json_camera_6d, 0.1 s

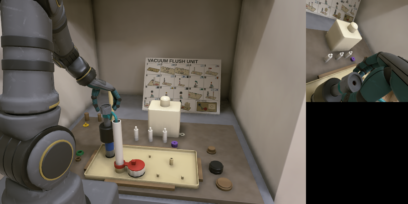R -160 18 758, -1 92 40, 93 -13 33, 43, tips 12 11 104, 18 66 105, 3 67 106. Base. Camera 541, 0 -92 -40
{"arm": {"position": [-0.160, 0.018, 0.758], "rotation": [-0.355, -0.373, 0.857, 0.935, -0.134, 0.329], "gripper": 0.043, "thumb": [0.012, 0.011, 0.104], "index": [0.018, 0.066, 0.105], "middle": [0.003, 0.067, 0.106]}, "base": [0.000, 0.000, 0.000]}

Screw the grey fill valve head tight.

{"arm": {"position": [-0.144, 0.024, 0.730], "rotation": [-0.495, -0.342, 0.799, 0.869, -0.194, 0.456], "gripper": 0.043, "thumb": [0.012, 0.011, 0.104], "index": [0.018, 0.067, 0.105], "middle": [0.003, 0.067, 0.106]}, "base": [0.000, 0.000, 0.000]}
